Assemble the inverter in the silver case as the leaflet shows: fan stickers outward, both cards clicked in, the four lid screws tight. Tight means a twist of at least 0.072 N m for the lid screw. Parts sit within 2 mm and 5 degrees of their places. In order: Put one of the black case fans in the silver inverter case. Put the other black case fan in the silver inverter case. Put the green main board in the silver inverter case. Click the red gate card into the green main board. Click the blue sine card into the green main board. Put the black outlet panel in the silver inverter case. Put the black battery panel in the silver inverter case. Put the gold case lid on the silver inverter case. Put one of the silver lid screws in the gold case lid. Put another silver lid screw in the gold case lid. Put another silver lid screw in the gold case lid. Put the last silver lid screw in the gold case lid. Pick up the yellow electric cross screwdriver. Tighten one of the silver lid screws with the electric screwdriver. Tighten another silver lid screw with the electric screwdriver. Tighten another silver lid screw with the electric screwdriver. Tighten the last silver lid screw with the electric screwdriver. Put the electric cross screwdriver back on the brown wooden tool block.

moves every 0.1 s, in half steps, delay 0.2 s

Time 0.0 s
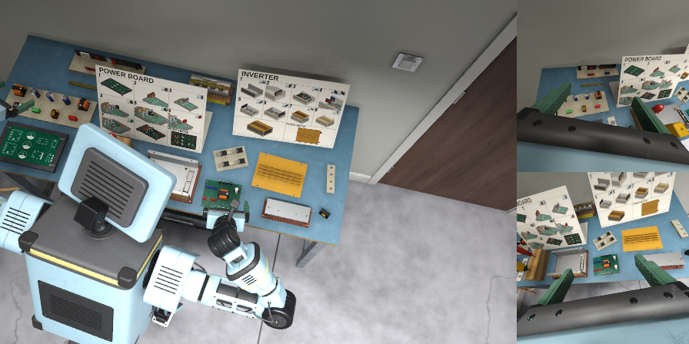C570 R494857354502568573600506492110e537868271 L322843440541555572585505447110e261872369

hold
R500494500 L500494500
R500480498e500484500 L500480498e500484500
R500464498502500500500e500468498 L499462496502500500500e500468498
R500452498e497452494 L498448498e499454496
R500444498e496440490 L500444498e497442494
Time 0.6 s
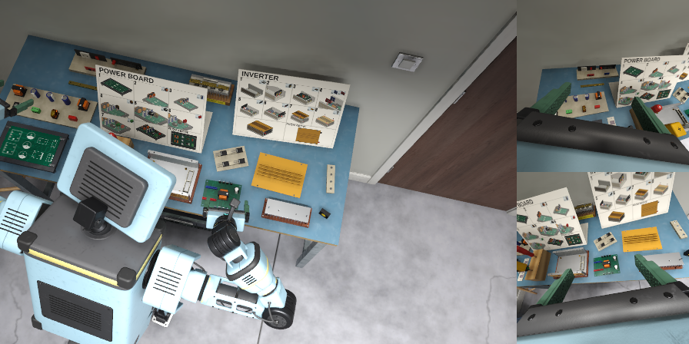C570 R494852354502568574600506492110e536863271 L322838440542555573585505448110e261867369

R500446498e496442490 L500446498e497444492
R500454500e496450490 L500454500e496450490
R500456500e496450490 L500456500e496450490
R500456500e496450490 L500458500e496450489
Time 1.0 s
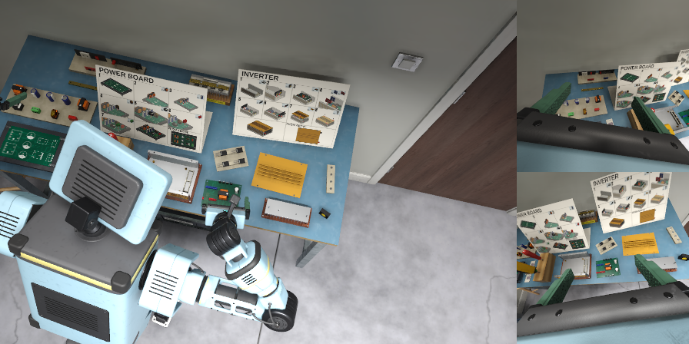C570 R494841353502568574600506492110e536851269 L321826439542554573585505447110e260855368

R500468502e497460492 L500470502e499460492
R501486504e500480498 L501490506498500500500e499480496
R501502504498500500500e500496500 L503504506
Re500498502
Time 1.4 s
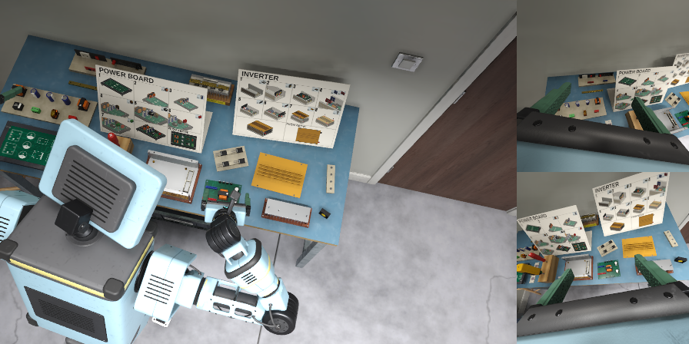C570 R494834354502568574600506492110e535843267 L322820440541555572585505447110e260846366

hold
hold
hold
B499502502
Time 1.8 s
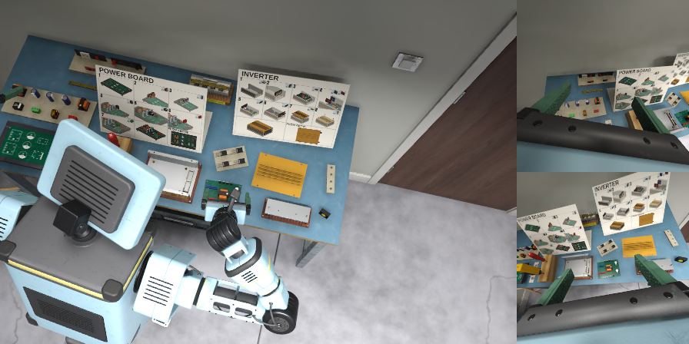C570 R494835354502568573600506492110e535843268 L322820440541555572585505447110e260847366

B497508507
B493516514
L492500499 B489523520
B487528525
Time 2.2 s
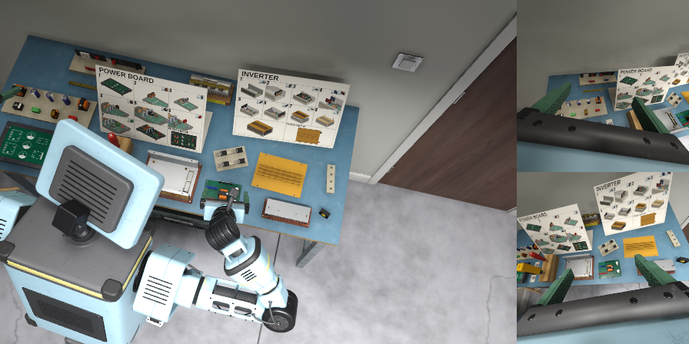C570 R491835356500568573600506494110e532843270 L316820439540555573586505449110e255847363

B486529526
B487529525
B489525522
B492518516
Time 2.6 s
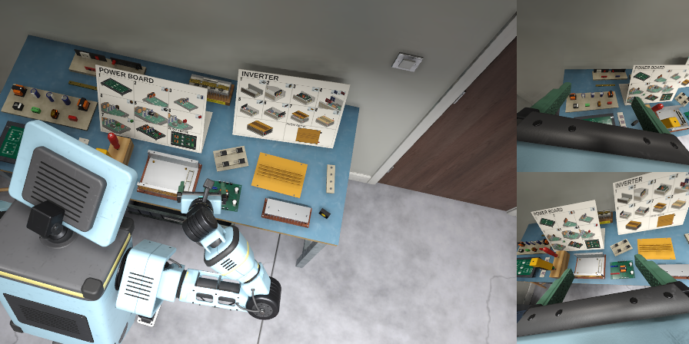C570 R471834362495568573600506502110e520843280 L291820431534555576590505456110e237847351

B495510509
R506502501
hold
hold
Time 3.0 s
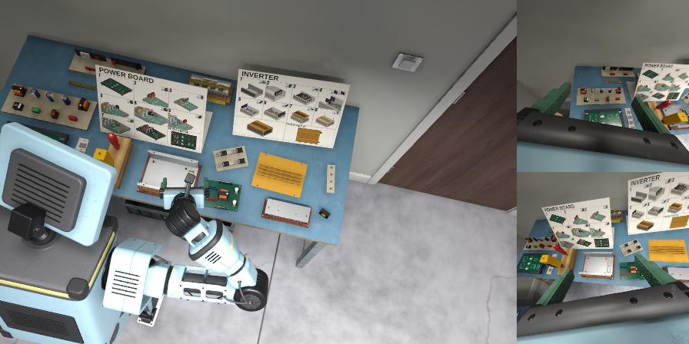C570 R463834364492568573600506505110e515842283 L280820427532555577591505459110e229847345

hold
hold
hold
hold
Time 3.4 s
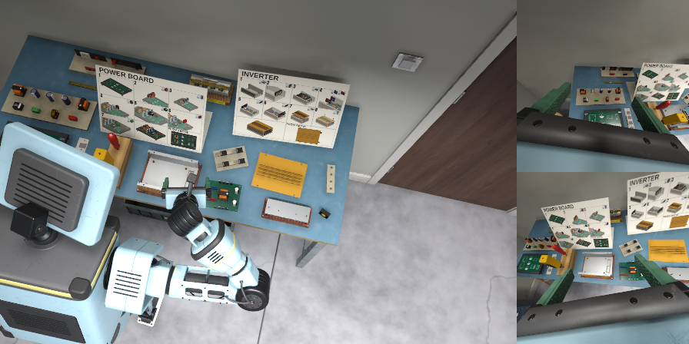C570 R463834364492568573600506505110e515843283 L281820427532555577591505459110e229847346

hold
R520482513502490500500
R541464528506478499500
R557464537508472499500
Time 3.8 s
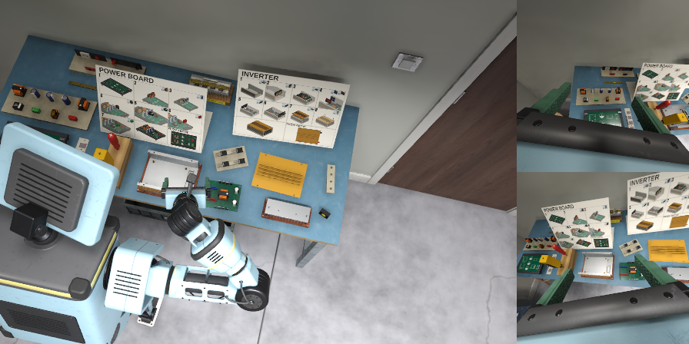C570 R465833365490568573600506508110e515843284 L281820427532555577591505459110e229847346

R566474542510470498500
R566498542510468498500
R561522538510468498500
R552548532510468498500
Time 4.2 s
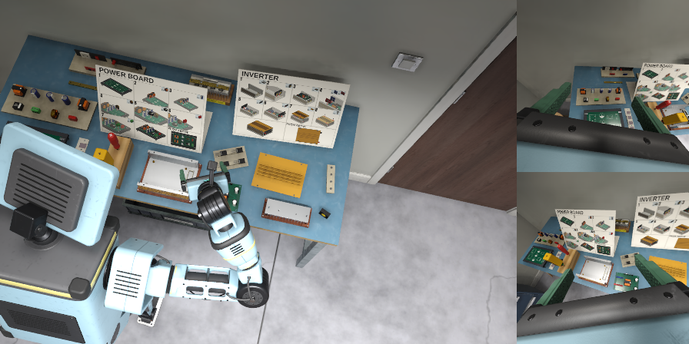C570 R480829375471562573594503534110e515851287 L281820427532555577591505459110e229847345

R541562526510472498500
R530558519506478501500
R520542513504482499500
R511522506
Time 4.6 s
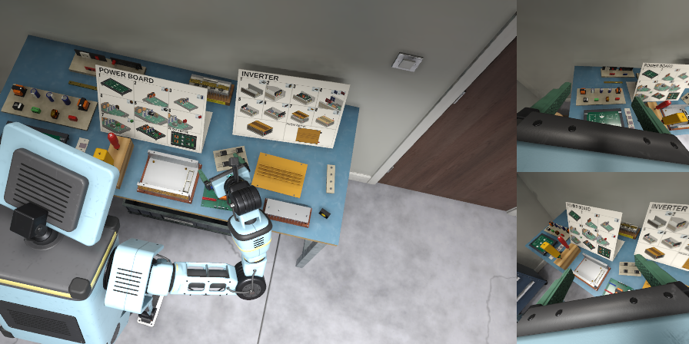C570 R488839380458558570586501551110e512868294 L281820427532555577591505459110e229847346

R502506502502498500500
R500500500
hold
hold
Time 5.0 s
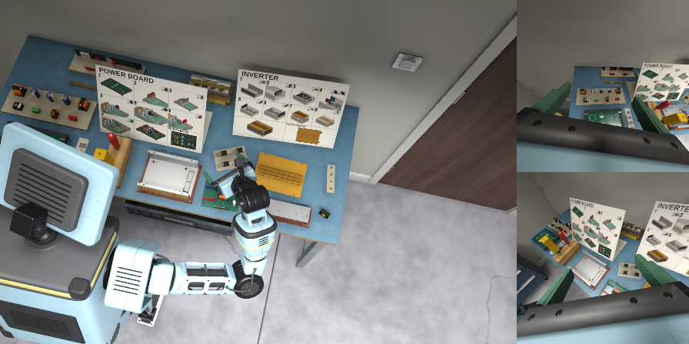C570 R489842381455557569584500554110e511871294 L281820427532555577591505459110e229847345

L500502502
L503508504
L505514505498502498500
L508520509496502499500
L510528512494504499500e504512510
L515534514494504499500e507522517
